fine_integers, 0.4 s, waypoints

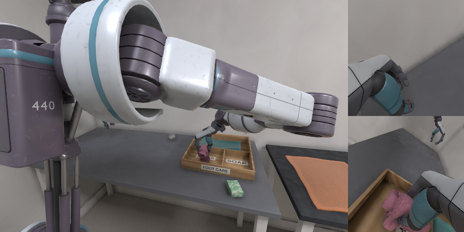R 597 -256 61, 0 0 -100, 5 100 0, 14, tips 22 32 154, 30 69 155, 5 65 156. L 702 497 138, 14 0 -99, -99 0 -14, 38, tips 22 -29 153, 30 -87 155, 6 -87 154. Base. Camera -280 -379 558, 91 31 -29, 31 -95 -4
59687,-25613,6125,-799,-31403,43,1438,2239,3240,15450,2978,6921,15510,461,6515,15601,70163,49657,13838,-21503,21442,-1549,3752,2156,-2899,15335,2976,-8695,15454,604,-8686,15436,0,0,0

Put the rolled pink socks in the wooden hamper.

59540,-27792,3390,-800,-31429,71,25,2258,4968,15041,2945,6097,15234,627,5807,15309,70199,49623,13826,-21505,21442,-1548,3758,2160,-2908,15336,2974,-8698,15452,567,-8665,15487,-1,-14,-1
